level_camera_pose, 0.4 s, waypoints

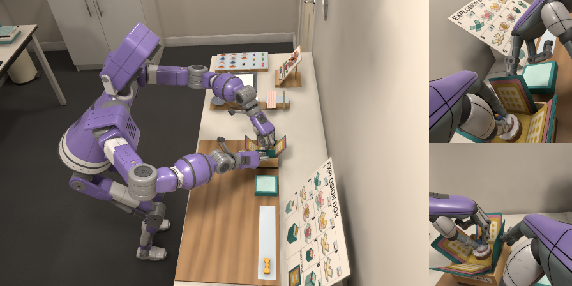R 35 1161 1068, 8 71 70, 99 0 -10, 96, tips 15 -12 123, 23 103 125, 6 106 126, -10 40 66. L 95 1173 1136, 8 99 -9, -60 12 79, 6, tips 15 -43 124, 20 -65 126, 6 -63 125, -10 -40 66. Base. Camera 1269, -7 71 70, 100 10 0
R509790517508571570599500490096t500500500i500500500m500500500r500500500 L524793534508599491440512579006t500500500i500500500m500500500r500500500 B500500500

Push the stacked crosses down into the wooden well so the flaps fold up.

R510790519507571570599500490096t501500500i501506498 L524800535504600494440507579011t501504501i500501500m499496502
